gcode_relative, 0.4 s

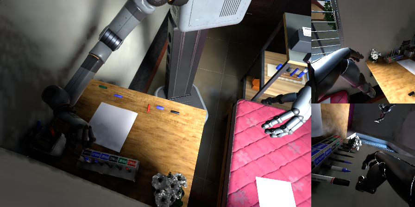R 476 -596 181, 92 -20 -35, 29 93 23, 13, tips 21 25 108, 26 65 109, 6 44 75, -13 40 67. L 522 46 265, -21 -60 -77, -83 52 -18, 96, tips 17 13 122, 29 -106 123, 6 -107 125, -18 -107 121. Base. Camera 686 -356 754, -50 10 -86, 21 98 -1

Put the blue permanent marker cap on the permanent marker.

T1 G91 G1 X-15.7 Y31.5 Z-12.4 A-4.4 B11.7 C9.8 S13.9
T1 M100 (thumb) -0.9 -1.3 -0.5
T1 M100 (index) 0.4 1.2 0.0
